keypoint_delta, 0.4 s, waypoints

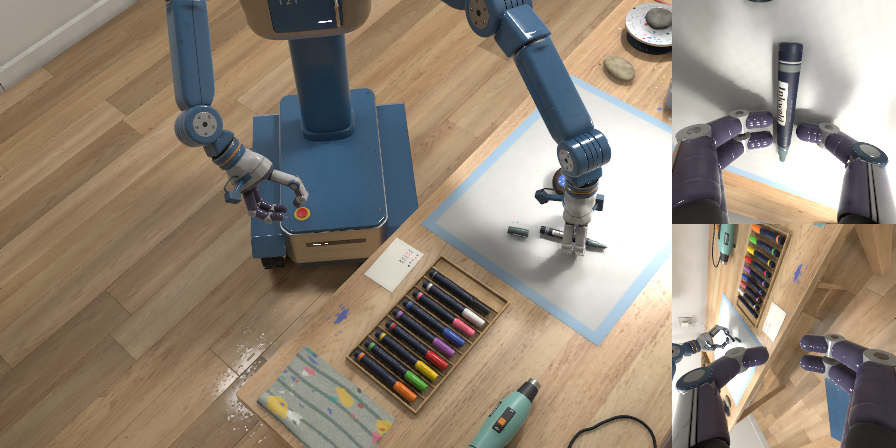R -166 1075 756, 62 72 -30, -74 67 6, 30, tips 0 -24 130, 12 23 131, -12 23 131. L 391 1229 757, 12 98 -18, 38 13 92, 22, tips 0 21 129, 12 -19 131, -12 -19 130. Camera 1984, -6 83 56, 100 8 0

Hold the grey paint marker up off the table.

R500500500504497500497503500t500500500i500500500m500500500 L500500500496498489504501511t500495500i500508500m500508501
